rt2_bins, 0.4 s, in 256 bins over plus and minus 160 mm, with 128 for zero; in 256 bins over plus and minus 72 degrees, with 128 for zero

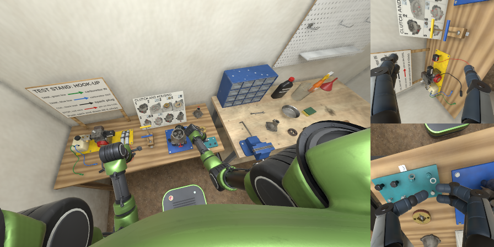R 466 -211 887, -1 -3 -100, 11 99 -3, 13, tips 0 -15 130, 12 14 130, -12 14 130. L 447 247 1147, 76 5 -64, -64 -4 -76, 126, tips 0 75 145, 12 -74 147, -12 -74 147. Base. Head -12 58. Camera 100 -14 1834, 52 -11 -85, -21 -98 0

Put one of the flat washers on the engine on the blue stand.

0 128 128 123 128 128 128 228 128 128 128 128 128 128 128 128 128 128 128 128 128 128 128 0 128 128 128 128 128 128 128 128 128 128 128 128 128 128
